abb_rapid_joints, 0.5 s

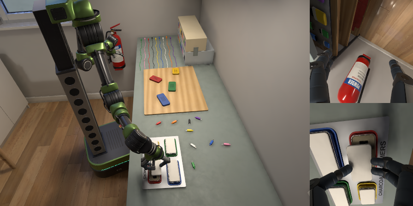R joints 87 31 71 37 -84 116, 183 -817 904, 1 0 -100, -94 35 -1, 37, tips 0 -27 129, 12 27 131, -12 27 131. L joints 33 -23 128 -28 -111 -35, 282 427 865, 33 34 -88, -94 6 -33, 126, tips 0 75 145, 12 -74 147, -12 -74 147. Torso joints 651. Base. Camera 21 -1331 1813, 25 70 -67, 92 -38 -6
T_ROB_R: MoveAbsJ [86.6,31.4,70.7,36.8,-84.4,115.8], vmax, fine, tool0;
T_ROB_R: g_MoveTo 36.6;
T_ROB_R: Set_thumb [0.0,-26.8,129.0];
T_ROB_R: Set_index [11.5,26.9,131.2];
T_ROB_R: Set_middle [-11.5,26.9,131.1];
T_ROB_L: MoveAbsJ [33.2,-22.7,127.8,-28.3,-110.6,-34.8], vmax, fine, tool0;
T_ROB_L: g_MoveTo 126.1;
T_ROB_L: Set_thumb [0.0,75.2,145.4];
T_ROB_L: Set_index [11.5,-74.1,146.5];
T_ROB_L: Set_middle [-11.5,-74.1,146.5];
Set_torso [650.8];
Set_base [0.0,0.0,0.0];

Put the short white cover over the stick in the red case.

T_ROB_R: MoveAbsJ [87.8,33.1,65.7,36.6,-82.4,113.0], vmax, fine, tool0;
T_ROB_R: g_MoveTo 21.8;
T_ROB_R: Set_thumb [0.0,-4.8,116.0];
T_ROB_R: Set_index [11.5,7.9,122.2];
T_ROB_R: Set_middle [-11.5,7.9,122.1];
